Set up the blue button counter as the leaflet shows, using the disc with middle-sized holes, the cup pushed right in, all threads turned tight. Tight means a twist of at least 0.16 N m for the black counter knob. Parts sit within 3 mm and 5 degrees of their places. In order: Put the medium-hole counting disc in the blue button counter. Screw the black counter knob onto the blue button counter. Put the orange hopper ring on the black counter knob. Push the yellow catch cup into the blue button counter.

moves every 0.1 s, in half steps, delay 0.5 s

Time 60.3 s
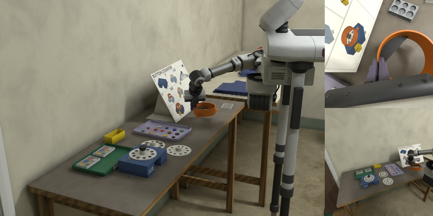C519 R533676756492588546599500516004e623607749

R473482446500458500500
R476484449500458500500
R479486450500460500500
R479488452500460500500
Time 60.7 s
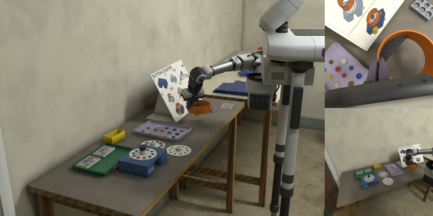C519 R526671742480588542590500543004e621610751

R478490455500458500500
R478490455500458500500
R481490456500458500500
R481490456500460500500
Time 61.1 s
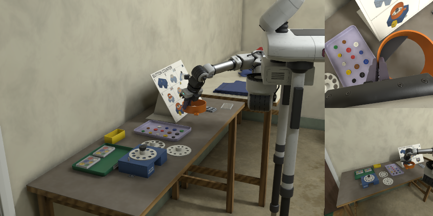C519 R521667731468588535574500568004e620610751

R482490458500460500500
R482490460500458500500
R485492461498458501500
R484492459498460501500e492502501
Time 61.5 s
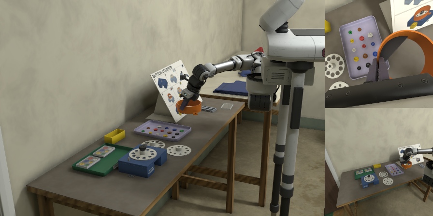C519 R517665722460588525551500586004e619612752

R484492459500460500500e487496501
R485492461502458499500e484504504
R487494460500458500500e481518507
R487494462500460500500
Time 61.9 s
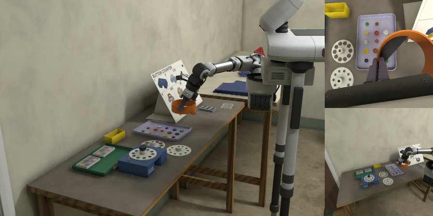C519 R513663714454588512524500597004e617616753

R487494460500460500500
R487494460500458500500
R487494460500458500500
R487492462500460500500
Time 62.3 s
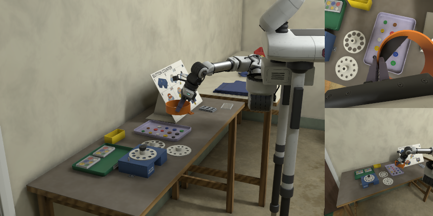C519 R510662706453588498496500600004e614617754

R487494460500460500500
R487494462500460500500
R489494459500458500500
R489494459500458500500
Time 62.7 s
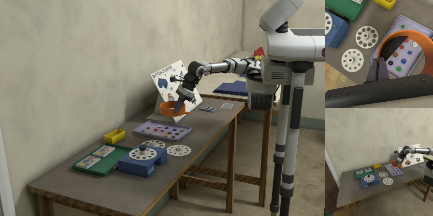C519 R507661698456588485467500595004e608620755

R489494459500458500500
R487496460500460500500
R489494459498460501500
R488496458500460500500
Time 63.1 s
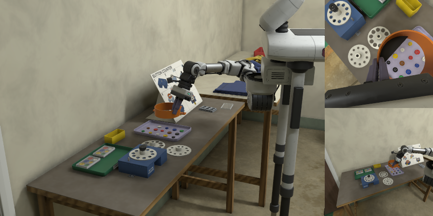C519 R505660690462588473442500581004e600624756

R488494458500460500500
R487496456500458500500
R486496454501458502500
R486496452501460502500
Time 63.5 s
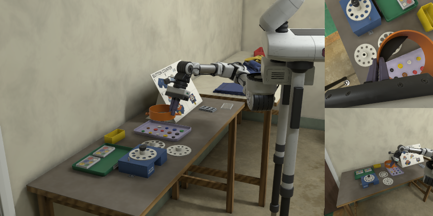C519 R502659682471588463421500561004e590627755

R485496450500460500500
R482496449500460500500
R482498447500458500500
R482498443500458500500
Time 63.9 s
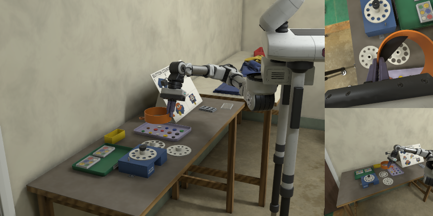C519 R499658672484588456405500533004e577629752

R480500437500460500500
R475502430500460500500
R472506421499460503500
R469512415499460503500
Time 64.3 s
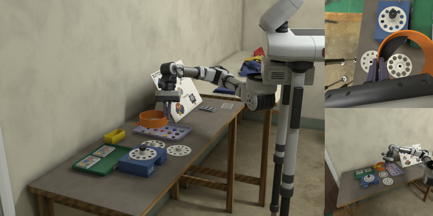C519 R496657663496588453400500508004e563630747

R467528414501460502500
R469546420500462500500
R480558448500474500500
R492558479
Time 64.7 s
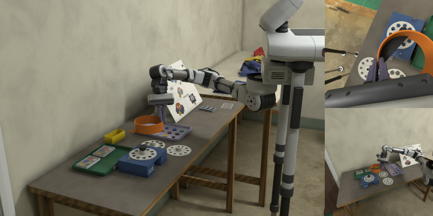C519 R491658649510588454402500479004e547630736

R500536500
hold
R500500500
hold
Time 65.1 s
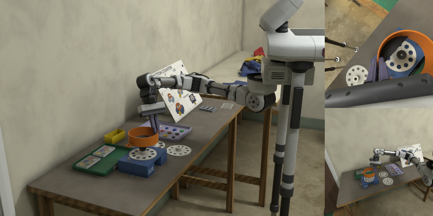C519 R485668633522588459411501455004e532634722

hold
R498512501
R497524499
R499534498
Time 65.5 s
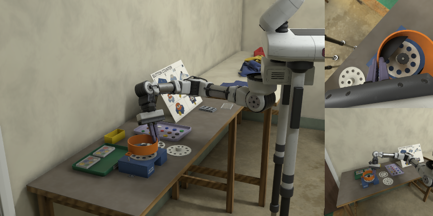C519 R485671633521588458411500455004e533636723

R500532500
R500522500
hold
R500502500
hold
